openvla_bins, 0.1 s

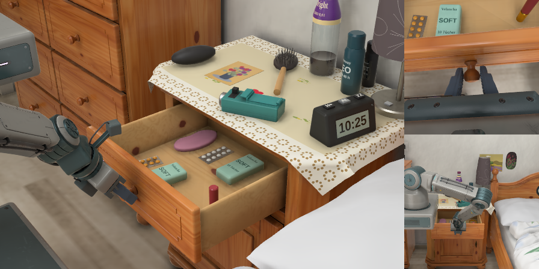R -159 123 1156, 47 52 72, 62 38 -68, 30. Camera 734, -2 -86 -50

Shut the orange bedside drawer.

140 123 136 128 128 128 45
